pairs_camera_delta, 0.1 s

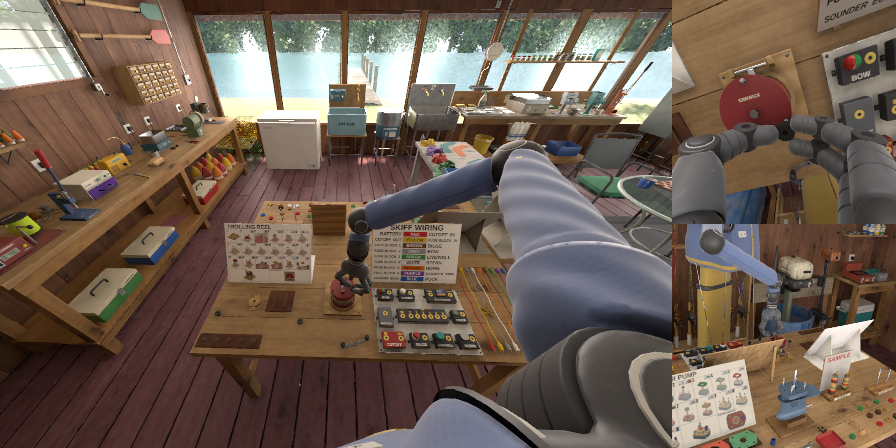R 69 269 947, -3 74 67, 92 28 -27, 12, tips 0 -18 159, 15 16 161, -15 17 160. Base. Camera 936, 0 -77 -63

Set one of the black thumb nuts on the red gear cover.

position x=+1 y=+2 z=+5 rotation rx=+0.8 ry=-0.4 rz=+0.5 grip=-12 thumb thumb_x=+0 thumb_y=+11 thumb_z=-7 index index_x=+0 index_y=-11 index_z=-7 middle middle_x=+0 middle_y=-9 middle_z=-5 | base forward=+0 left=+0 turn_left=+0.0
